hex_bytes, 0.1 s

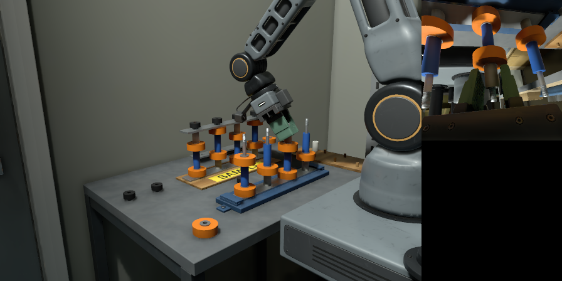R 178 190 809, 46 84 -27, 50 1 87, 27. Base. Camera 1182, -1 25 97, 100 3 0

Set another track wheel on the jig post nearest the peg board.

7E27FF7D0800800800A99800800800
